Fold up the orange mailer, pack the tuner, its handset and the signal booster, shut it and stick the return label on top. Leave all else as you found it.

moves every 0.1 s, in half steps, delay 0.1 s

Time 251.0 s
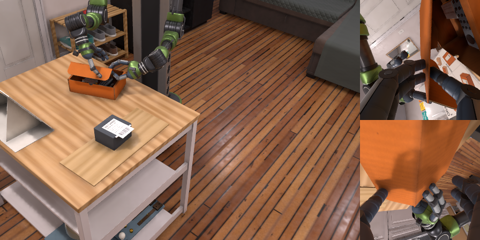C539 R416722621550584521505473596103t500438645i512558647m488558647e396694710 L427726626402504521489576436000t500521643i512502645m488504644e502710710

R509530527515500504500t500502501 L499500498504500499500
R512528530510502507500t500503501 L499500498504500499500
R512526530506504510500t500504501 L499502498506500500500
R510524524t500505501 L498506493509500496500
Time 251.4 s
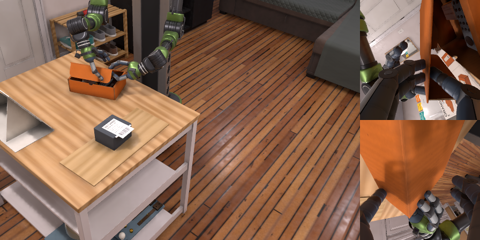C539 R417727624548584526507467594104t500437645i512558647m488558647e397695710 L427726625402504521490578439000t500521643i512502645m488504644e502709709

R506524516t500506502 L496510491516498496500
R502522507t500507502 L497516489520498495500
R501522502 L497518487523500494500
R500520500t500508501 L497518489521500493500
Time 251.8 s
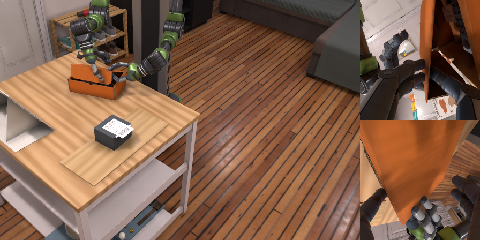C539 R418730626547585525509467594104t500437645i512558647m488558647e398697713 L427728624402504521492584446000t500520643i512502645m488503644e501708707

R500518500t500508501 L497518489518500495500
R500514500t500509501 L498516493516500496500
R500508500t500509501 L498514493513500497500
R496496493
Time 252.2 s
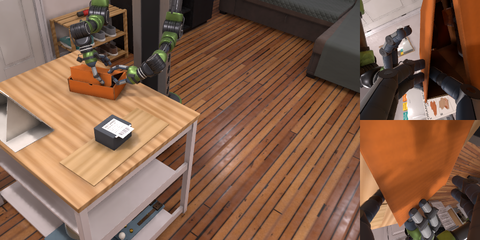C539 R418734625547585526509466594102t500439645i512558647m488558647e398696712 L426731622403504522494589456000t500519643i512501645m488503644e500706702

R489482489t500509501
R484462489
R484446500t500507501
R485432515 L499502502
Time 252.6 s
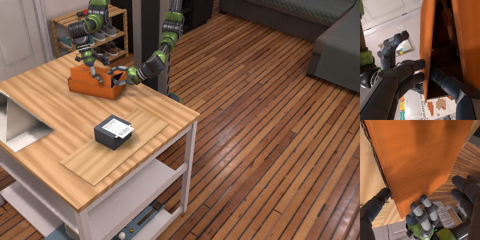C539 R416731623547584526509466594096t500445646i512558647m488558647e397695710 L426732621403504522494591458000t500519643i512501645m488503644e500705701

R487426530t500501501 L499502502501500498500
R487444546t500499500
R486470558t500499500
R483498562t500496499
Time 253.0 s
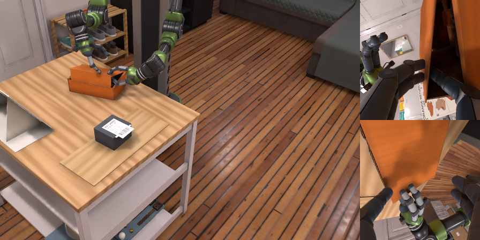C539 R414720628547585526509467594095t500446646i512558647m488558647e396695711 L426732621403504522494591458000t500519643i512501645m488503644e500705701

R483516560t500495499
R485524546
R487526532
hold
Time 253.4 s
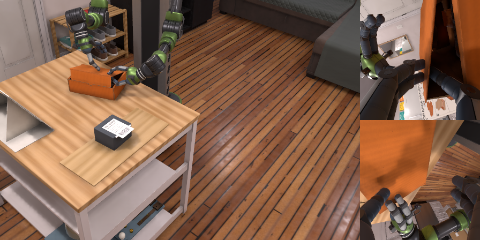C539 R411722637547585526509467594099t500442645i512558647m488558647e396700719 L426732621403504522494591458000t500519643i512501645m488503644e500705701

hold
R499502502
Lt500477490i500521487m500518488
hold
hold
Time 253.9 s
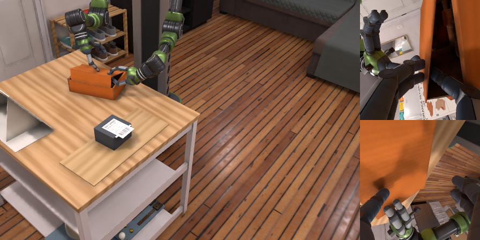C539 R410724638547584526508466594100t500441645i512558647m488558647e396702720 L426732621403504522495591458000t500520643i512501645m488503644e500705701

hold
L499504502502498499500t500482493i500516491m500514492
L498504499t500494498i500506497m500505497
L498504499504500499500t500501500i500499500m500499500
L498502499502500499500t500502500i500498500m500498500
L502502501t500504500i500497500m500497500
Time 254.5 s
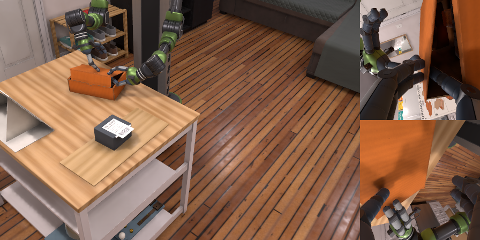C539 R410724638547584526508466594100t500441645i512558647m488558647e396702720 L426732621403504522495591460003t500520644i512500646m488501645e500705700

L508502500t500505500i500496500m500497500
L517502499t500510501i500484500m500483501
L523502498t500511501i500482500m500481501
L530502496t500511502i500485501
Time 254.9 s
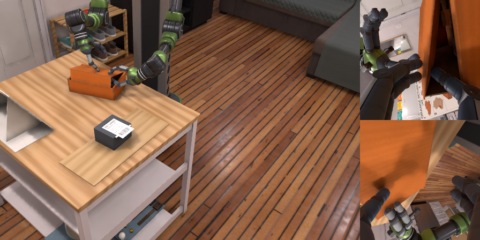C539 R410724638547584526508466594099t500442645i512558647m488558647e396702720 L427732620402505522496592460017t500526644i512492646m488493645e500705700

Rt500499500 L537502494t500509501m500492501
L542504491t500507501m500497501
R499500502 L546504490
R496506499501500502500t500498500 L551502489t500496500
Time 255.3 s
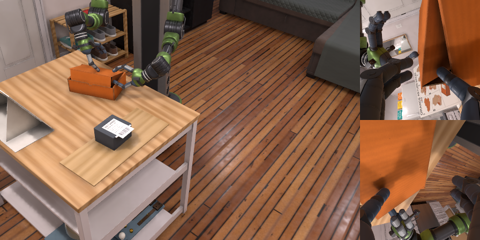C539 R410724638547584526508466594099t500442646i512558647m488558647e396702720 L433733619403505522496592460039t500537646i512480647m488481646e502705699

R495514496 L555498489t500492500
R491524495501498504500 L561492488t500489500
R487528494500498506500 L563486491t500490500
R485530494500498506500 L549486495t500491500
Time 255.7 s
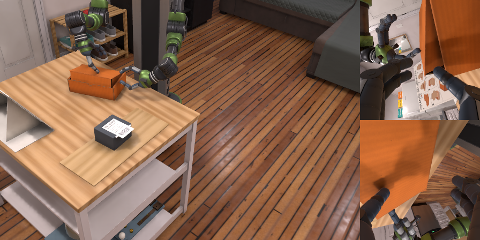C539 R409727637545585527508466594100t500441646i512558647m488558647e396701720 L443732617402505522496592460031t500529646i512480647m488480647e505704698

R485530496500498506500t500498500
R487530496500498506500
R486530498500498506500
R490528499500498506500
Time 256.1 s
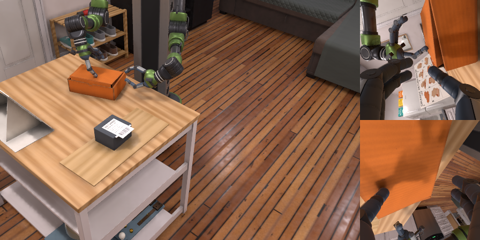C539 R407732636542587527508466594101t500440646i512558647m488558647e395701720 L448731616403505522496592460024t500522646i512480647m488480647e507704697

R491524502500498506500
R493520502t500499499
R493516502
R493512502t500500499
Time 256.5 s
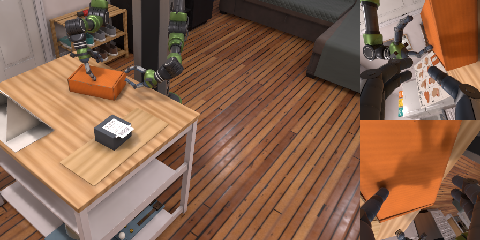C539 R405736636539588528508467594101t500440645i512558647m488558647e396702720 L448731616403505522496592460024t500522646i512480647m488480647e507704697

R495512503
Rt500499500
R496510505
hold
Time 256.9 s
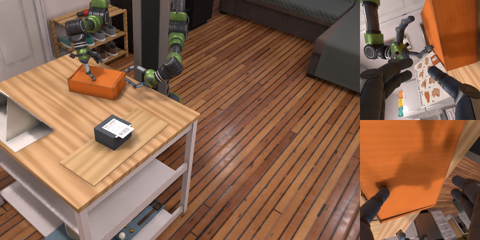C539 R405736635539588527508468594099t500442645i512558647m488558647e395702721 L448731616403505522495592460024t500522646i512480647m488480647e507704697

hold
hold
Rt500497501
L496498501
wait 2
Rt500497500
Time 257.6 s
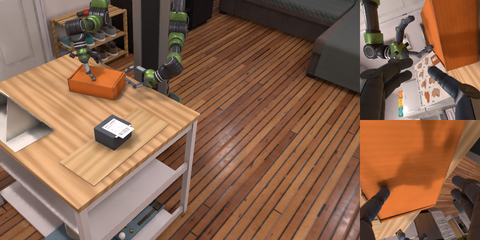C539 R405736635539589526508469595099t500442646i512558647m488558647e395702721 L448731616403505522495592460024t500522646i512480647m488480647e507704697

hold
Rt500496499
hold
R498504506t500505499i500492500m500492500 Lt500503500i500497500m500497500
R496492505t500511500i500488500m500488500
R496470505t500512500i500488500m500488500 Lt500502500i500497500
R499442504t500513500i500488500m500488500
R481432517502512509500t500512500i500488500m500488500 L492498492507492496500
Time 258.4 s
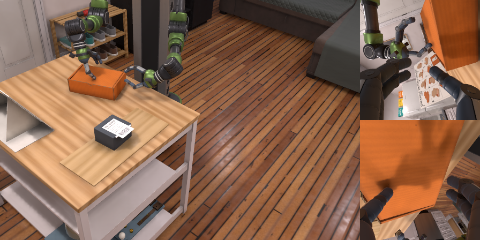C539 R404735636539588527508467594082t500450646i512549647m488548647e395702721 L447731616403505522496592460029t500524646i512478647m488478647e507704697

R445446547499530527500t500512500i500488500m500488500 L476502468523476486500
R412462575497548541500t500512500i500488500m500488500 L461504445538458477500
R394468595493560548500t500512500i500488500m500488500 L455506431543448473500
R393462607491564547500t500512500i500488500m500488500 L459506426541442474500
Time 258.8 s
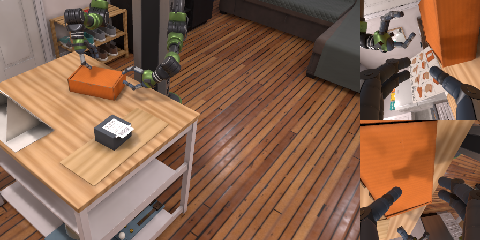C539 R397726641532592522524469592055t500463646i512535647m488535647e395704724 L444732611401509512505595470030t500524646i512477647m488477647e505704696

R399454615489568545500t500512500i500488500m500488500 L465504424536438475500
R410446620487568540500t500512500i500488500m500488500 L472502422531434478500
R417442624485568537500t500503499i500498499m500498499 L479496419527432478500
R435450606487556530500t500512496i500490497m500490497 L487492421522430481500
